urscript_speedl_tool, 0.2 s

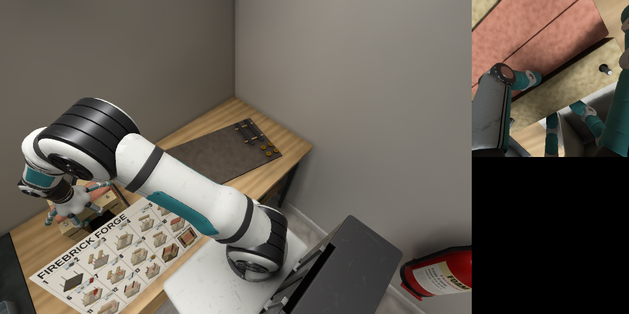R -539 736 317, -9 99 10, 70 13 -70, 56, tips 0 -33 146, 109 -36 131, 20 32 146, -20 32 146, -112 -36 129. Base. Camera 899, 0 79 61, 100 0 0

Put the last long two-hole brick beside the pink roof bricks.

speedl(in_tool([0.002, 0.010, 0.017, 0.46, 0.01, 0.01]), a=5)
rq_move(189)
set_thumb([0.000, 0.000, 0.000])
set_index([0.000, 0.000, 0.000])
set_middle([0.000, 0.000, 0.000])
set_ring([0.000, 0.000, 0.000])
set_little([0.000, 0.000, 0.000])
set_base([0.000, 0.000, 0.00])
